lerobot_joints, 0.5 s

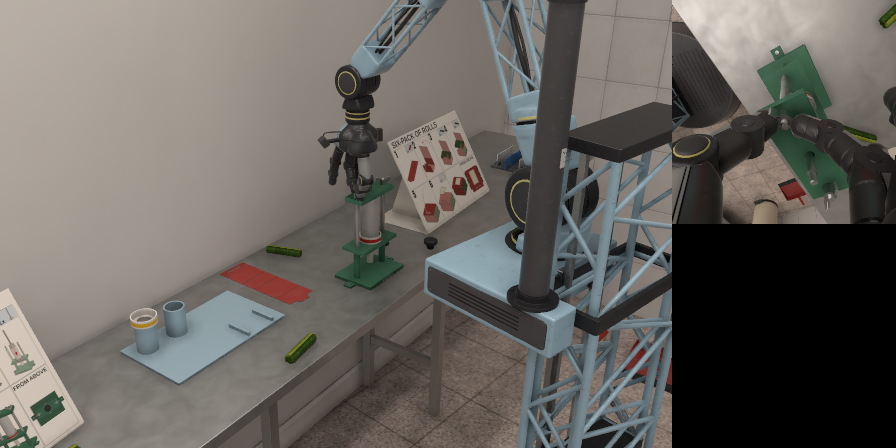R joints 6 18 13 122 -6 41 29, 582 53 1044, 0 1 -100, 95 -31 0, 10, tips 0 -17 175, 30 95 176, 0 16 174, -30 95 176. Torso joints 536. Base. Camera -696 1162 1729, 70 -57 -42, -64 -77 -1
{"j1.pos": 6.1, "j2.pos": 17.7, "j3.pos": 13.4, "j4.pos": 121.7, "j5.pos": -5.5, "j6.pos": 41.1, "j7.pos": 29.2, "grip.pos": 6, "thumb_x.pos": 0.0, "thumb_y.pos": -16.6, "thumb_z.pos": 174.8, "index_x.pos": 30.3, "index_y.pos": 95.1, "index_z.pos": 175.9, "middle_x.pos": 0.0, "middle_y.pos": 16.3, "middle_z.pos": 174.3, "ring_x.pos": -30.3, "ring_y.pos": 94.8, "ring_z.pos": 176.1, "t1.pos": 536.5, "forward.pos": 0.0, "left.pos": 0.0, "turn_left.pos": 0.0}

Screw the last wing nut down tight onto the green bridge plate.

{"j1.pos": 6.9, "j2.pos": 18.0, "j3.pos": 14.4, "j4.pos": 121.3, "j5.pos": -6.1, "j6.pos": 41.3, "j7.pos": 24.5, "grip.pos": 6, "thumb_x.pos": 0.0, "thumb_y.pos": -17.6, "thumb_z.pos": 174.8, "index_x.pos": 30.3, "index_y.pos": 94.7, "index_z.pos": 176.1, "middle_x.pos": 0.0, "middle_y.pos": 17.4, "middle_z.pos": 174.4, "ring_x.pos": -30.3, "ring_y.pos": 94.4, "ring_z.pos": 176.3, "t1.pos": 536.5, "forward.pos": -0.1, "left.pos": 0.0, "turn_left.pos": 0.0}
